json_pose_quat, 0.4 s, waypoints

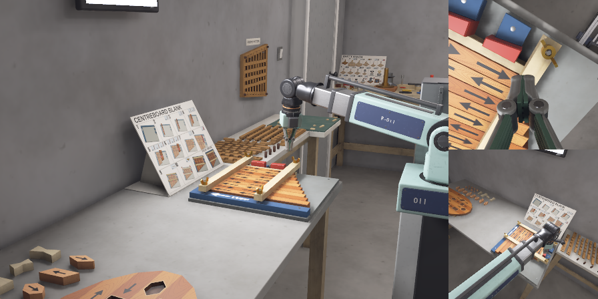R -128 -546 990, -10 -6 -99, -51 86 0, 0. Base. Camera 1554 -31 1440, -88 -41 -26, -42 91 0
{"arm": {"position": [-0.128, -0.546, 0.990], "rotation": [0.057, 0.266, -0.962, 0.017], "gripper": 0.000}, "base": [0.000, 0.000, 0.000]}

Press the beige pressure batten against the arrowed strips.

{"arm": {"position": [-0.123, -0.518, 0.962], "rotation": [0.068, 0.499, -0.863, 0.039]}}
